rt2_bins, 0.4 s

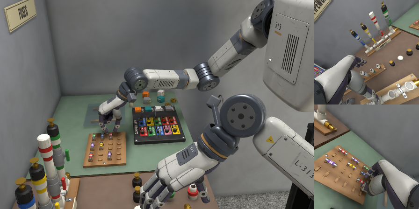R 627 -236 49, 0 0 -100, 100 -1 0, 9, tips 15 29 125, 16 63 125, 6 44 75, -10 40 66, -21 39 60. L 471 298 204, 0 1 -100, -100 0 0, 96, tips 15 12 123, 21 -106 124, 4 -106 125, -13 -107 122, -28 -104 102. Base. Camera 557 707 629, -10 -88 -46, -99 11 0

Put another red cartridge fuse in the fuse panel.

0 128 129 118 128 128 128 231 128 128 128 128 128 128 128 128 128 128 128 128 128 128 128 128 128 128 128 128 128 0 128 128 128 128 128 128 128 128 128 128 128 128 128 128 128 128 128 128
